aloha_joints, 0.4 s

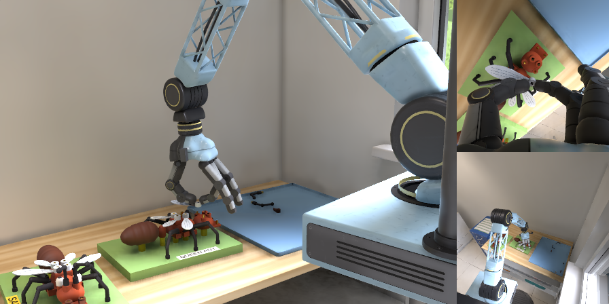R joints -3 39 -4 106 0 40 152, 688 -18 901, -8 -4 -100, -89 -45 9, 8, tips 0 -18 158, 30 95 176, 0 13 160, -30 95 176. Torso joints 523. Camera -353 921 1361, 69 -69 -23, -71 -70 -2
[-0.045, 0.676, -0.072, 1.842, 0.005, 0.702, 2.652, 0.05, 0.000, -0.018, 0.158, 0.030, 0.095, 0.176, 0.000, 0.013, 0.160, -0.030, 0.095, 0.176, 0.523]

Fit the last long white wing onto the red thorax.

[-0.069, 0.720, -0.053, 1.758, -0.004, 0.738, 2.618, 0.00, 0.000, -0.010, 0.154, 0.030, 0.095, 0.176, 0.000, 0.002, 0.153, -0.030, 0.095, 0.176, 0.523]
